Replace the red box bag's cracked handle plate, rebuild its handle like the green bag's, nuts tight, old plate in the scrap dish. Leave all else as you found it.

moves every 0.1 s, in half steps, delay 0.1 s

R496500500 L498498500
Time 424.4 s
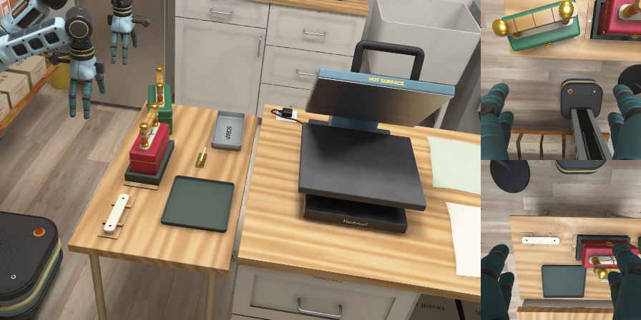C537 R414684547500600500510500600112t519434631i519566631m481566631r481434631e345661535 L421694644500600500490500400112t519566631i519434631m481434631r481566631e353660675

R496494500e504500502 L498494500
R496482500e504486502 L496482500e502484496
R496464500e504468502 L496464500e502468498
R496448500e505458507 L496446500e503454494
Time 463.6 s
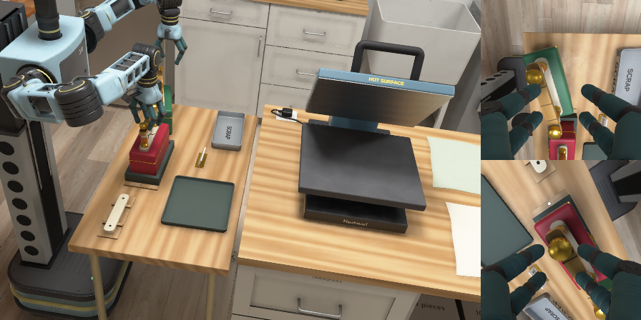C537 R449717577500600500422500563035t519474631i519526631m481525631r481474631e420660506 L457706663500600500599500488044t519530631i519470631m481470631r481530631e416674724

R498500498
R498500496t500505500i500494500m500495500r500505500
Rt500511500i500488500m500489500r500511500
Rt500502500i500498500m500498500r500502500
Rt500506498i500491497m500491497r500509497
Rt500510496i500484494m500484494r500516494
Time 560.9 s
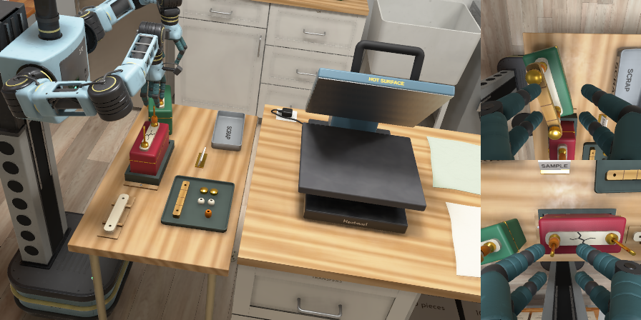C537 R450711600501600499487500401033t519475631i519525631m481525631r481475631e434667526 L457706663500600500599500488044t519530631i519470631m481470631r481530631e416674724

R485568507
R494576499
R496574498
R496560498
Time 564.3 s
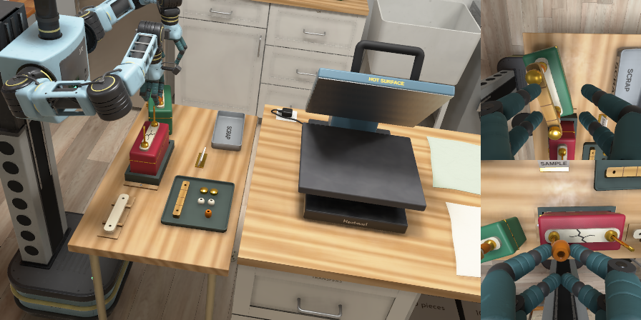C537 R451710597500600500486500401016t519484631i519516631m481507628r481493628e433667524 L457706663500600500599500488044t519530631i519470631m481470631r481530631e416674724

R580518399
R574530396
R566546396
R556558395
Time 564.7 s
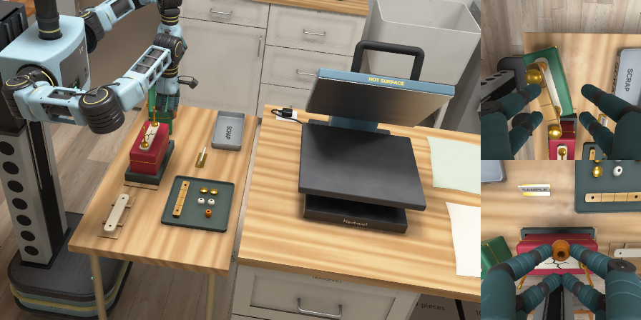C537 R465712581499600501487500401016t519484631i519516631m481507628r481493628e430671514 L457706663500600500599500488044t519530631i519470631m481470631r481530631e416674724

R548570396
R542576397
R539580401
R537582401498498498500e475530466
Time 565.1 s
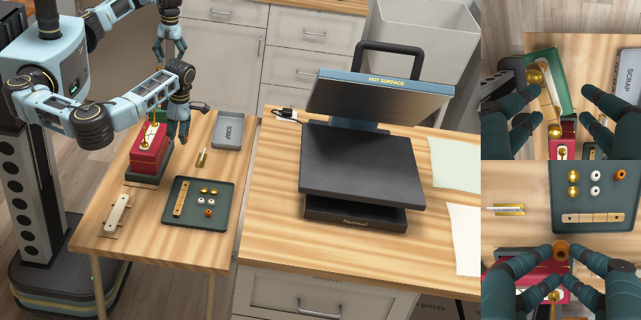C537 R475724563499600501487500401016t519484631i519516631m481507628r481493628e425677505 L457706663500600500599500488044t519530631i519470631m481470631r481530631e416674724

R537582401e473528467
R535580401
R537580401
R535582405
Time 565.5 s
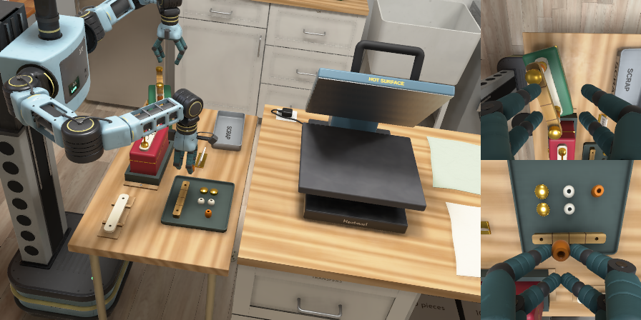C537 R482738546499600500488500401016t519484631i519516631m481507628r481493628e421683500 L457706663500600500599500488044t519530631i519470631m481470631r481530631e416674724

R530588420
R522590442
R511582467
R503568486
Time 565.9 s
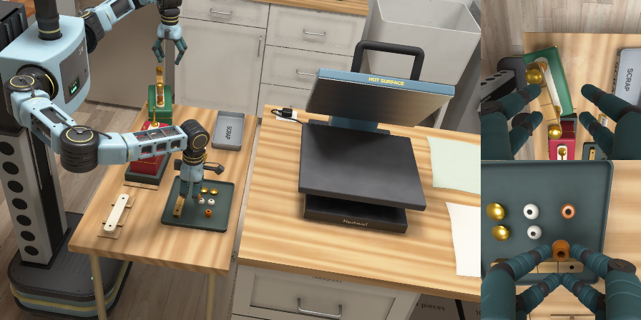C537 R487751533499600500488500401016t519484631i519516631m481507628r481493628e419688498 L457706663500600500599500488044t519530631i519470631m481470631r481530631e416674724

R500548498
R498532502
R498516502
hold
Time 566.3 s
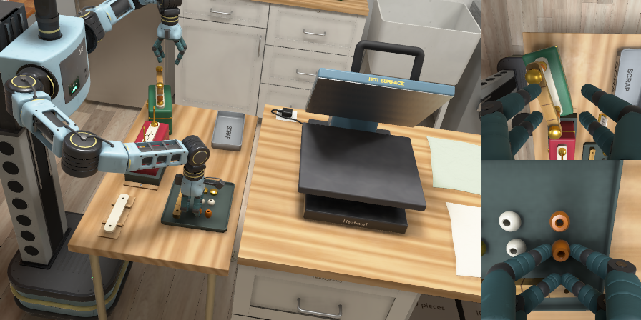C537 R488762530500600500488500401016t519484631i519516631m481507628r481493628e420692499 L457706663500600500599500488044t519530631i519470631m481470631r481530631e416674724

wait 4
R498498502
hold
hold
hold
Rt500505499i500491497r500501500
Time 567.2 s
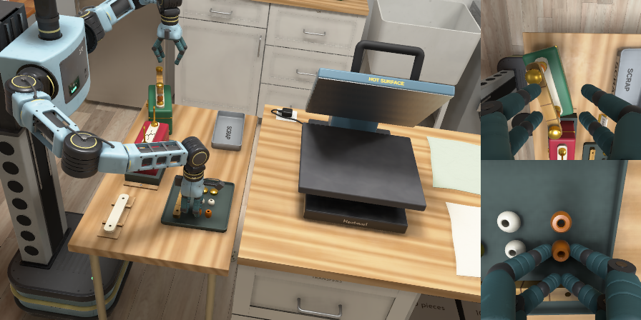C537 R488764530500600500488500401016t519484631i519516631m481507628r481493628e420693499 L457706663500600500599500488044t519530631i519470631m481470631r481530631e416674724

Rt500502500i500497499m500499500
Rt500499500i500501500m500501500r500499500
Rt500497499i500503500m500503500r500497500
Rt500495499i500505500m500506500r500494500
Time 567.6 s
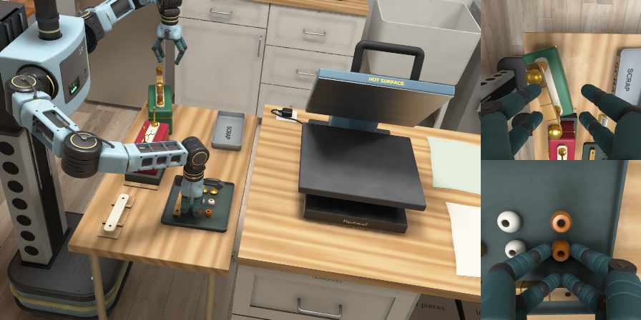C537 R488764530500600500488500401018t519483631i519517631m481507628r481492628e420693499 L457706663500600500599500488044t519530631i519470631m481470631r481530631e416674724

Rt500491500i500509500m500513502r500487502
Rt500494501i500506500m500513503r500487503
Rm500511502r500489502
Rm500507501
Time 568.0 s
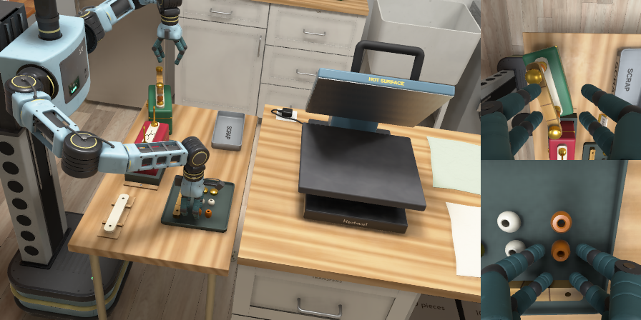C537 R488764530500600500488500401034t519475631i519525631m481519630r481481630e420693499 L457706663500600500599500488044t519530631i519470631m481470631r481530631e416674724

Rr500496501
R498498500
R498488500
R498474500
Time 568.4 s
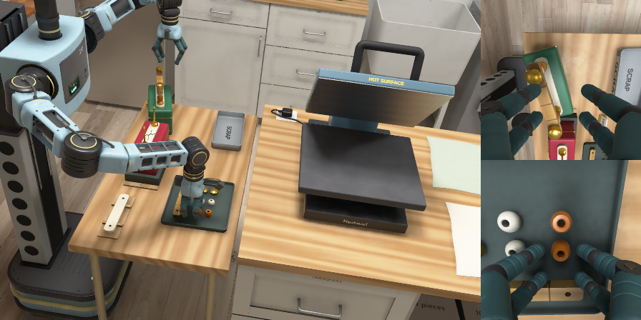C537 R488764530500600500488500401034t519475631i519525631m481524631r481476631e420693499 L457706663500600500599500488044t519530631i519470631m481470631r481530631e416674724

R496450502500498500500m500501501
R492428503500492500500
R475416512500478500500
R456412522500464500500
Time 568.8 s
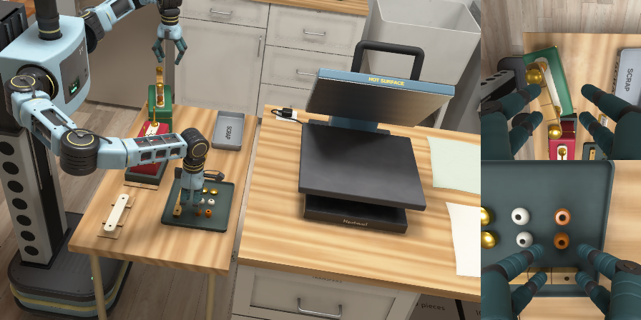C537 R488755531500600500491500400034t519475631i519525631m481525631r481475631e419690498 L457706663500600500599500488044t519530631i519470631m481470631r481530631e416674724

R441418531500450500500
R435422534500444502500
R430426536500440502500
R432426538500438502500e481470486
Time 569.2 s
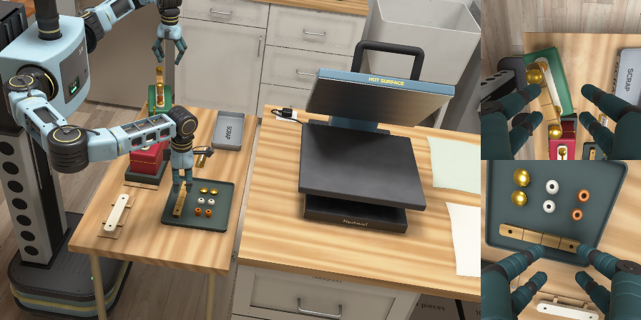C537 R478740536501600500520499402034t519475631i519525631m481525631r481475631e415685493 L456706663500600500599500488044t519530631i519470631m481470631r481530631e416674724

R432428538500438502500e483472488
R432428538502438502500e487472493
R432428538502438502500e487476493
R434428538500438502500e492476497
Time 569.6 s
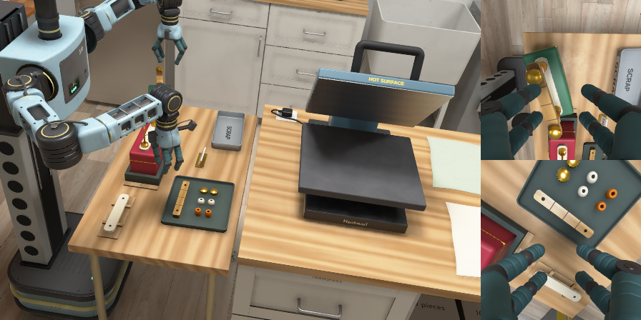C537 R467728542501600500554499416034t519475631i519525631m481525631r481475631e411680491 L457706663500600500599500488044t519530631i519470631m481470631r481530631e416674724

R434428540500438502500e498476502
R436430544500438502500e502476504
R441440551500438502500e511478511
R446452559500438502500t500501500i500499500m500499500e522480520
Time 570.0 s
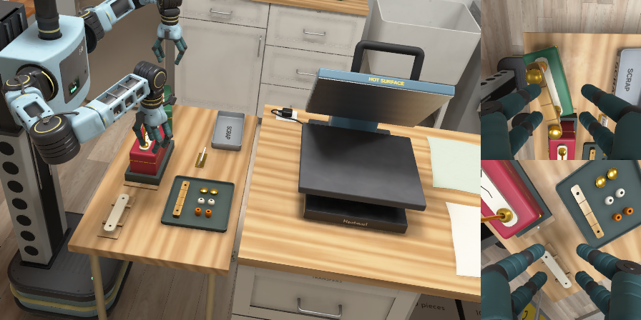C537 R456716549501600500581499441034t519475631i519525631m481525631r481475631e409676490 L457706663500600500599500488044t519530631i519470631m481470631r481530631e416674724

R453470572500440504500e533478529
R460484581500442502500e543484538
R471502576502450502500
R478518560502462502500
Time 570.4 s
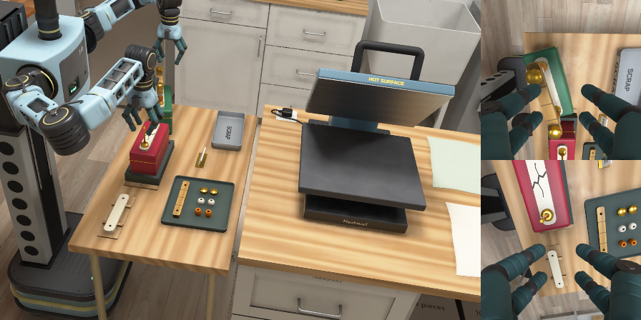C537 R448711562501600499596499473033t519476631i519524631m481524631r481475631e414672494 L457706663500600500599500488044t519530631i519470631m481470631r481530631e416674724

R486542537502476502500
R492562517
R496578504
R496582500
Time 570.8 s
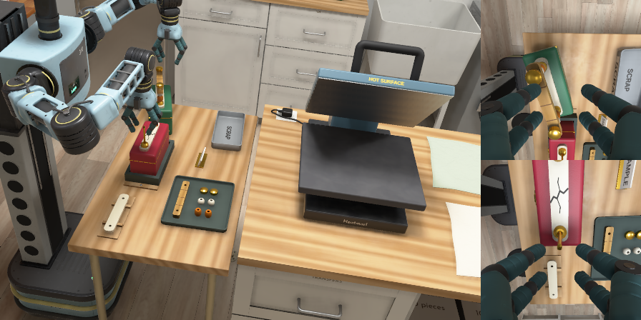C537 R446717568500600500599500486032t519476631i519524631m481524631r481475631e419674498 L457706663500600500599500488044t519530631i519470631m481470631r481530631e416675724

R496578498
R496566500500500498500
R498550500
R498536500
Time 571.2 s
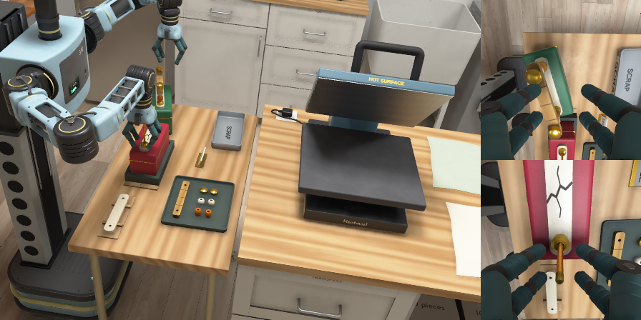C537 R446731568500600500599500487032t519476631i519524631m481524631r481475631e419680497 L457706663500600500599500488044t519530631i519470631m481470631r481530631e416675724

R498520500
hold
hold
hold
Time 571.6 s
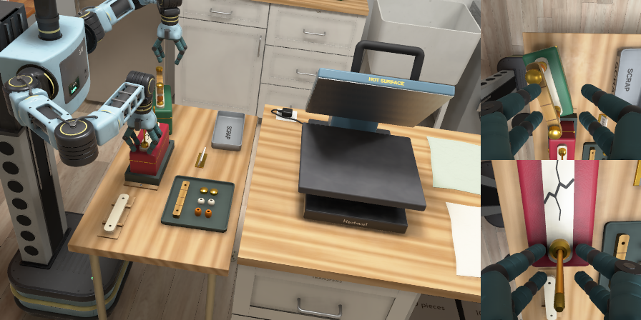C537 R446735568500600500599500487032t519476631i519524631m481524631r481475631e419682497 L457706663500600500599500488044t519530631i519470631m481470631r481530631e416675724

R496500498
Rt500506500i500494500m500494500r500505500
hold
Rt500506500m500494500r500505500
Rt500505500i500495500m500495500r500505500
Rt500502499i500497499m500497499r500503499
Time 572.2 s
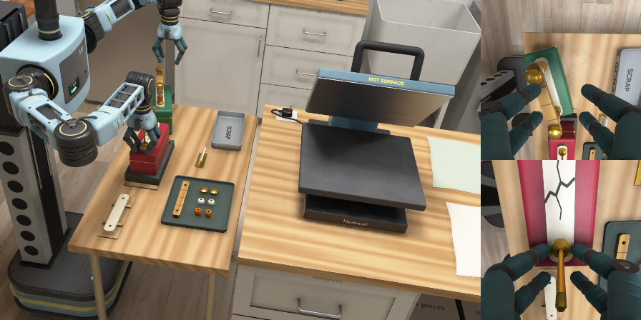C537 R446735568500600500599500487022t519481632i519520631m481519631r481480631e418682497 L457706663500600500599500488044t519530631i519470631m481470631r481530631e416675724

Rt500505498i500492497m500493497r500507498
R498498500i500490497m500493497
R498488500t500506498i500490497m500493498r500507498
R498474500
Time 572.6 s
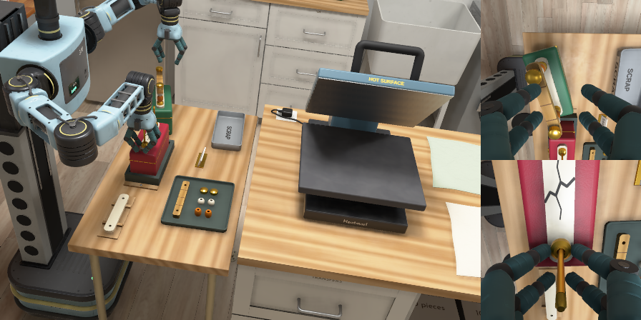C537 R446735568500600500599500487020t519482631i519518631m481512629r481486630e418682497 L457706663500600500599500488044t519530631i519470631m481470631r481530631e416675724

R498454500e500472502
R498434500e500468502
R498422500e500462504
R496418498
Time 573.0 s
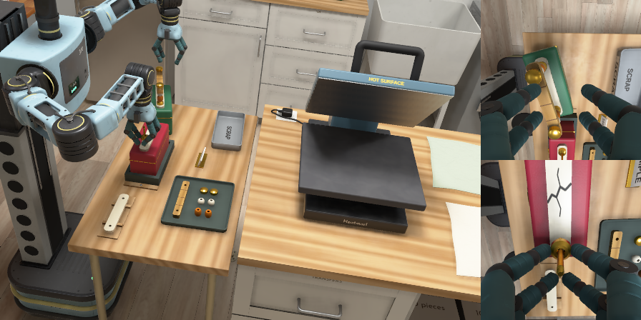C537 R446727568500600500599500487020t519482631i519518631m481509629r481490629e418679497 L457706663500600500599500488044t519530631i519470631m481470631r481530631e416674724

R498418498
R503424494
R512442479
R526464458
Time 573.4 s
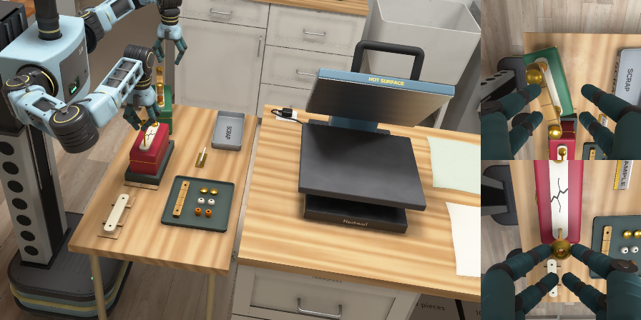C537 R447713568500600500599500487019t519482631i519518631m481509629r481490629e418673498 L457706663500600500599500488044t519530631i519470631m481470631r481530631e416674724

R544488434
R556508415
R563536407
R563558407500498500500
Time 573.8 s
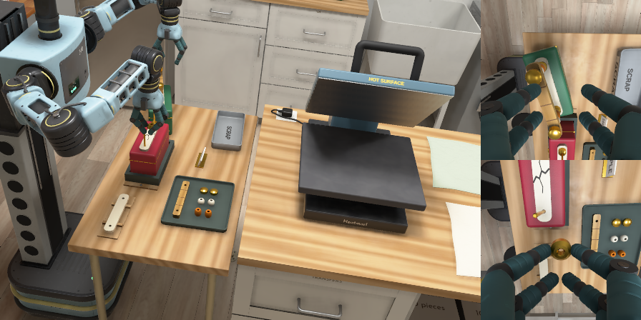C537 R453711559500600500599500487019t519482631i519518631m481509629r481490629e415673495 L457706663500600500599500488044t519530631i519470631m481470631r481530631e416674724

R558580415
R552594420
R549602426
R547604428e489532491
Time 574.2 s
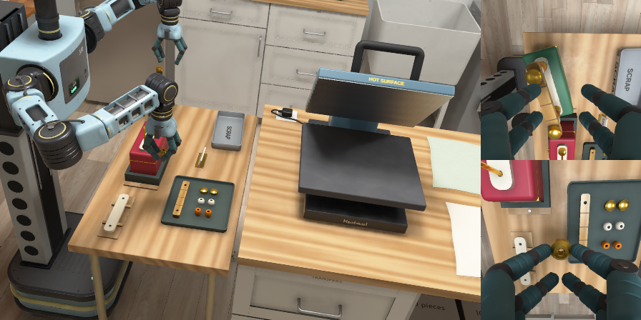C537 R465725542499600501599501488019t519482631i519518631m481509629r481490629e410680490 L457706663500600500599500488044t519530631i519470631m481470631r481530631e416675724

R547604428498498498500e494528495
R545606430
R538608441
R530606455
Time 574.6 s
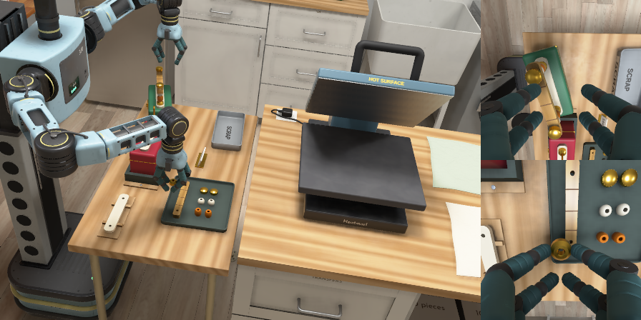C537 R473741531499600501599501488019t519482631i519518631m481509629r481490629e409685489 L457706663500600500599500488044t519530631i519470631m481470631r481530631e416675724

R517594473
R505576488
R500554498
R498534500
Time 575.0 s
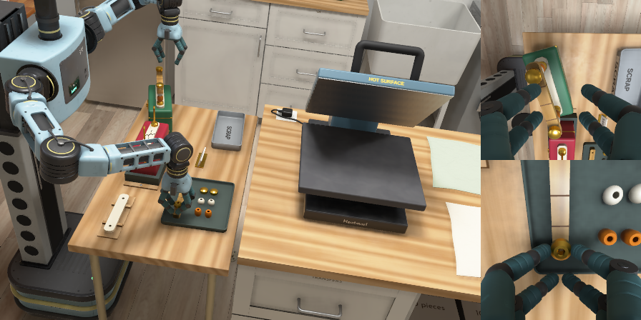C537 R477758525499600500599501488019t519482631i519518631m481509629r481490629e410691490 L457706663500600500599500488044t519530631i519470631m481470631r481530631e416675724

R498518500
hold
hold
hold
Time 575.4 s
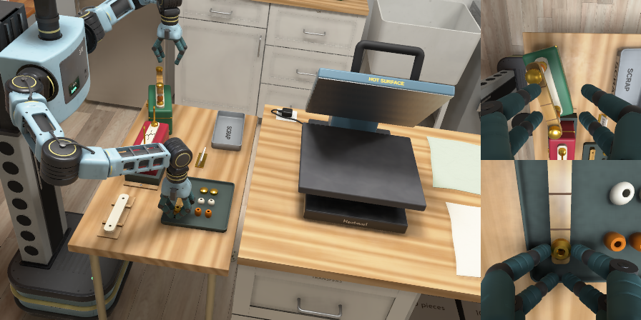C537 R477762525500600500599500488019t519482631i519518631m481509629r481490629e410692490 L457706663500600500599500488044t519530631i519470631m481470631r481530631e416675724

Rt500504499i500493498
Rt500501500i500498500
Rt500499500i500501500m500501500r500499500
Rt500497500i500503500m500504500r500496500
Rt500495499i500505499m500506500r500494500
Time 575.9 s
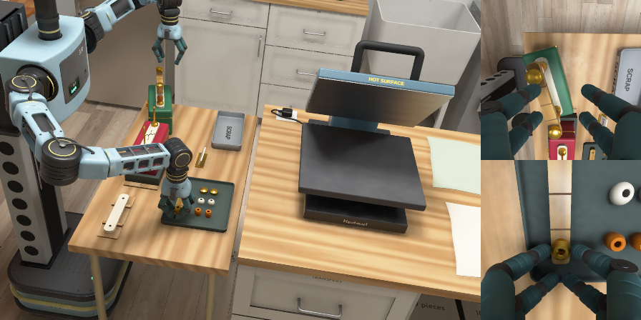C537 R477762525500600500599500488021t519481631i519519631m481509629r481490629e410692490 L457706663500600500599500488044t519530631i519470631m481470631r481530631e416675724

Rt500492500i500507500m500512502r500489502
Rt500496500i500504500m500512502r500490502
Rm500510502r500492502
R498496502r500495501
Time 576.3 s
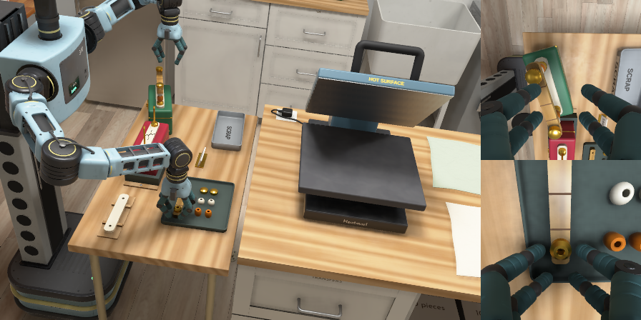C537 R477762525500600500599500488034t519475631i519525631m481519630r481481630e410692490 L457706663500600500599500488044t519530631i519470631m481470631r481530631e416675724

R498488502
R498474502m500502500r500498500
R498450502500504500500
R495428508500512500500
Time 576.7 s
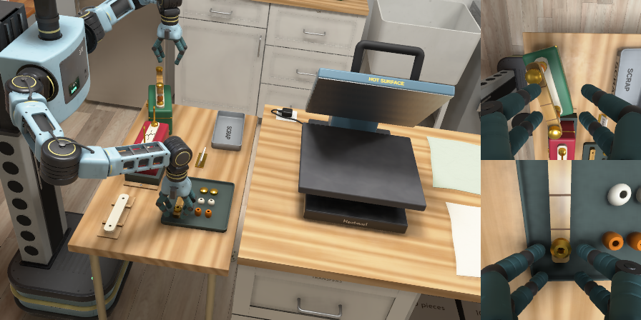C537 R477760525500600500599500488033t519475631i519525631m481524631r481476631e410692490 L457706663500600500599500488044t519530631i519470631m481470631r481530631e416675724

R487414527500534500500
R482410546500560500500
R476414566500582500500
R475420576500594500500e523470514
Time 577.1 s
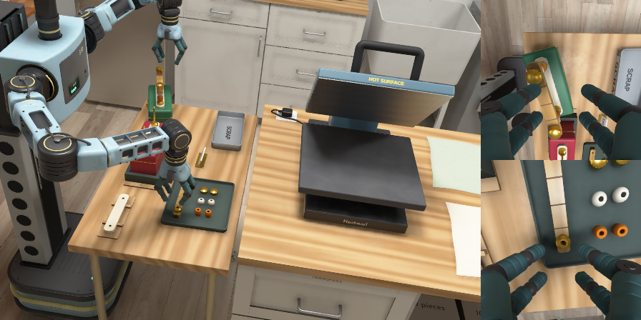C537 R475747529500600500596500471033t519475631i519525631m481525631r481475631e409688490 L457706663500600500599500488044t519530631i519470631m481470631r481530631e416675724

R474426582500598502500e530468523
R476426584500600502500
R476426586502600500500
R478426586502600500500
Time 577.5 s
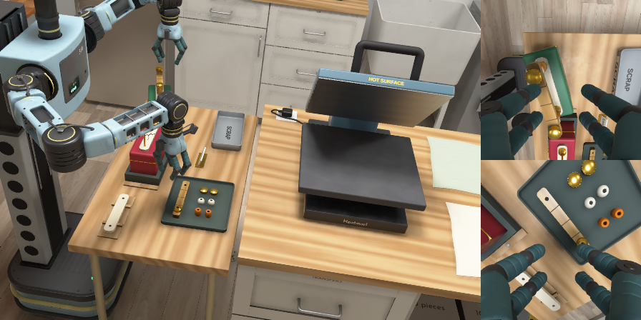C537 R471733543500600500565500424033t519475631i519525631m481525631r481475631e414682493 L457706663500600500599500488044t519530631i519470631m481470631r481530631e416674724

R480428586502600500500
R480430588500600500500
R479438590500600502500
R477446592500600500500t500501500i500498500m500499500r500501500e539460556
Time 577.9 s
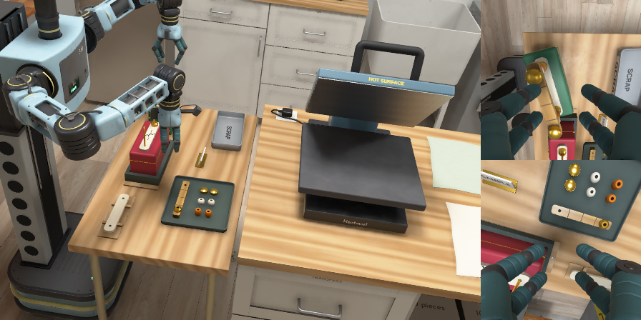C537 R468720558501600500510500401033t519475631i519525631m481525631r481475631e420677499 L457706663500600500599500488044t519530631i519470631m481470631r481530631e416674724

R475456592502600500500i500499500r500500501
R471464594502600500500
R467474595502602500500i500501500
R463484597502602500500t500499500
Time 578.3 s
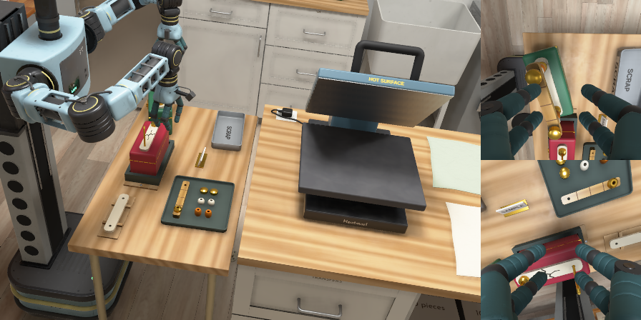C537 R465713572500600500459500409032t519476631i519524631m481524631r481475631e427671509 L457706663500600500599500488044t519530631i519470631m481470631r481530631e416675724

R461492597502600500500r500500499
R459498595502600500500
R459500591502600500500
R460502587500596500500
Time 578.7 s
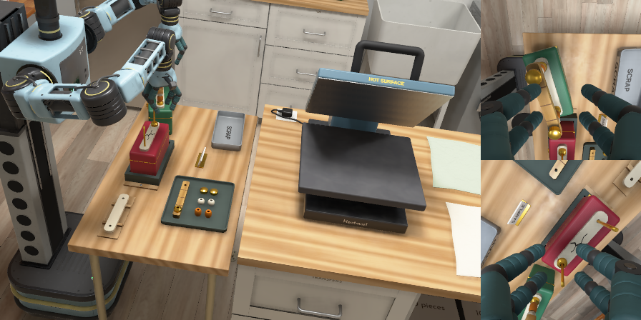C537 R459710590500600500414500448033t519475631i519525631m481524631r481475631e432666521 L457706663500600500599500488044t519530631i519470631m481470631r481530631e416675724

R467508573502582500500
R475518556502564500500
R483540531502540500500
R491562513
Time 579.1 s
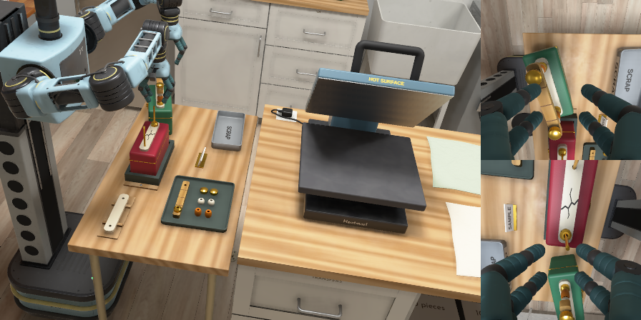C537 R453711604500600499400500500033t519475631i519525631m481524631r481475631e434663531 L457706663500600500599500488044t519530631i519470631m481470631r481530631e416675724

R496576502502508500500e508526499
R496582500
R496578498
R496568498
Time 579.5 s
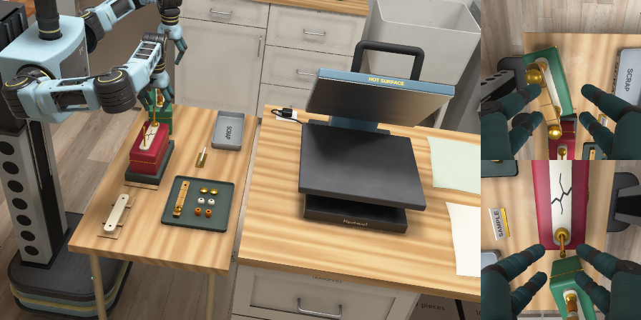C537 R452724607500600500401500514033t519475631i519525631m481524631r481475631e436667532 L457706663500600500599500488044t519530631i519470631m481470631r481530631e416674724

R498552498
R498536498
R498520498
hold
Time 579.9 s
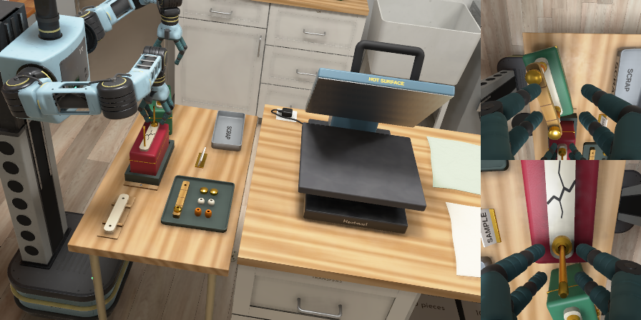C537 R451734607500600500401500514033t519475631i519525631m481524631r481475631e437671532 L457706663500600500599500488044t519530631i519470631m481470631r481530631e416674724

hold
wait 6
R494500495
Rt500505500i500495500m500496500r500504500
R494500495
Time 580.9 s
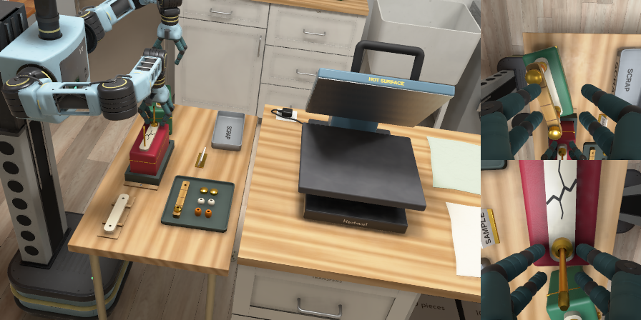C537 R451735607500600500401500514033t519475631i519525631m481524631r481475631e437672532 L457706663500600500599500488044t519530631i519470631m481470631r481530631e416674724

Rt500505500i500495500m500496500r500504500
Rt500505500i500495500m500496500r500504500
Rt500505500i500495500m500496500r500504500
Rt499500500i500499500m500496500r500504500
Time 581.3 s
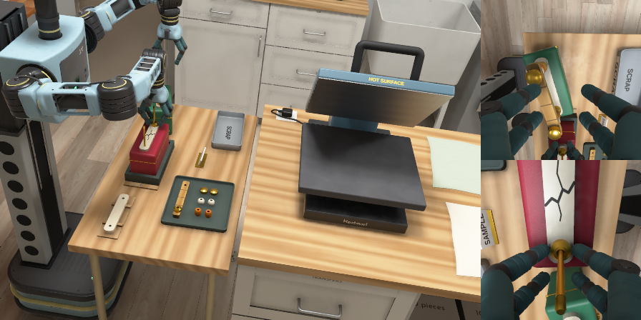C537 R451735607500600500401500514023t519480631i519520631m481520631r481479631e437672532 L457706663500600500599500488044t519530631i519470631m481470631r481530631e416674724

R498498498t500501499i500498499m500499500r500501500
Rt500504498i500492497m500496498r500504498
R498496498t500507498i500490497m500494498r500506498
R498488498
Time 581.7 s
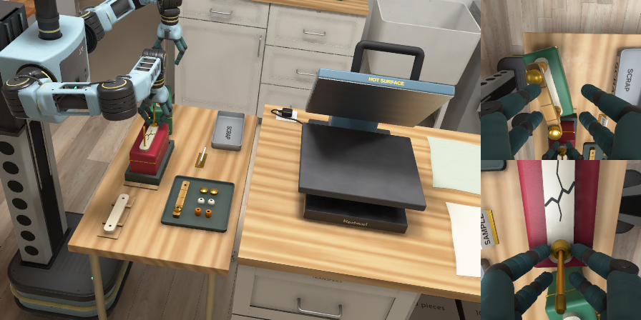C537 R451735607500600500401500514021t518481631i519519631m481517631r481483631e437672532 L457706663500600500599500488044t519530631i519470631m481470631r481530631e416674724

R496476498
R496458498
R498440500
R498426500
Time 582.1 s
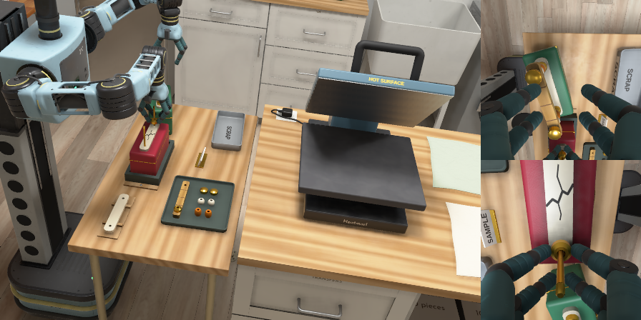C537 R451733607500600500401500514019t518483631i519518631m481511629r481488629e436670532 L457706663500600500599500488044t519530631i519470631m481470631r481530631e416674724

R498420500
R498420498
R500424496
R511436487
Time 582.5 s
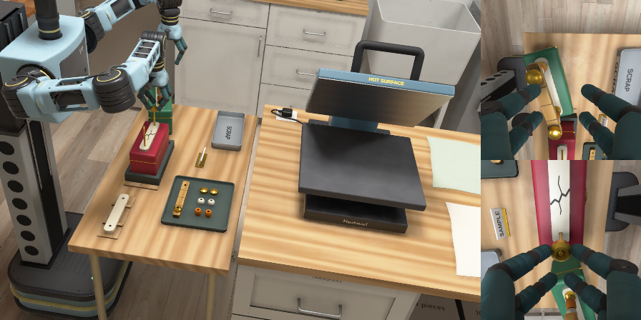C537 R451718607500600500401500514019t518483631i519518631m481511629r481488629e435665532 L457706663500600500599500488044t519530631i519470631m481470631r481530631e416674724

R528450477
R552466459
R571480444500498500500
R579504429
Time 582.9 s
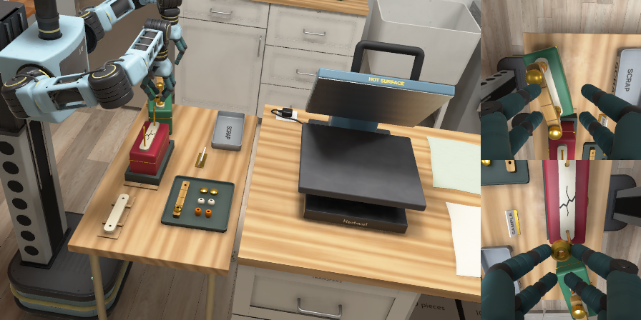C537 R456709604500600500401500514019t518483631i519518631m481511629r481488629e434662530 L457706663500600500599500488044t519530631i519470631m481470631r481530631e416674724

R578528419
R562556417
R546578418
R533592423
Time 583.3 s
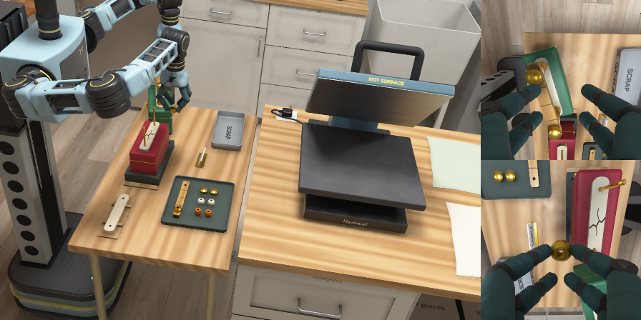C537 R469712591499600501401499513019t518483631i519518631m481511629r481488629e433666524 L457706663500600500599500488044t519530631i519470631m481470631r481530631e416674724

R529598422498498498500
R527598424
R525598424
R525600426
